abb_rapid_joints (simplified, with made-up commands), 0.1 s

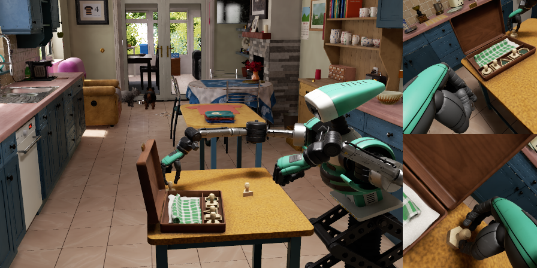R joints 108 26 -85 52 75 -59 20, 780 -172 60, 1 1 -100, 99 15 1, 25, tips 15 26 125, 24 66 126, 7 65 126, -10 40 66, -22 39 59. L joints 109 102 -63 115 121 -70 5, 449 344 221, 3 -39 -92, -95 29 -15, 0, tips 21 -44 80, 17 -48 125, 6 -44 74, -10 -40 66, -22 -39 60. Torso joints 120. Base. Camera 881 1632 714, -13 -96 -24, -99 13 0
T_ROB_R: MoveAbsJ [108.2,25.9,-84.6,52.1,75.2,-59.2,20.4], v10, fine, tool0;
T_ROB_R: g_MoveTo 24.9;
T_ROB_R: Set_thumb [15.4,26.0,124.9];
T_ROB_R: Set_index [23.7,66.5,125.6];
T_ROB_R: Set_middle [6.6,65.4,125.6];
T_ROB_R: Set_ring [-9.7,40.1,65.8];
T_ROB_R: Set_little [-21.5,39.3,59.4];
T_ROB_L: MoveAbsJ [109.2,102.1,-63.4,114.8,121.4,-69.6,5.3], v10, fine, tool0;
T_ROB_L: g_MoveTo 0.0;
T_ROB_L: Set_thumb [21.0,-44.2,80.5];
T_ROB_L: Set_index [17.2,-47.9,124.5];
T_ROB_L: Set_middle [6.3,-43.7,74.1];
T_ROB_L: Set_ring [-9.8,-40.0,66.2];
T_ROB_L: Set_little [-22.1,-38.9,59.8];
Set_torso [120.0];
Set_base [0.0,0.0,0.0];

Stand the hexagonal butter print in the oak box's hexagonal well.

T_ROB_R: MoveAbsJ [108.0,26.2,-84.6,52.5,75.1,-59.0,20.6], v30, fine, tool0;
T_ROB_R: g_MoveTo 14.2;
T_ROB_R: Set_thumb [15.4,32.0,124.9];
T_ROB_R: Set_index [23.7,60.5,125.7];
T_ROB_R: Set_middle [6.6,59.4,125.7];
T_ROB_R: Set_ring [-9.7,40.1,65.6];
T_ROB_R: Set_little [-20.8,38.8,59.4];
T_ROB_L: Set_thumb [21.5,-44.3,80.4];
T_ROB_L: Set_index [17.2,-48.5,124.4];
T_ROB_L: Set_middle [6.2,-44.1,74.2];
T_ROB_L: Set_ring [-9.7,-39.9,66.9];
T_ROB_L: Set_little [-21.7,-38.7,60.4];
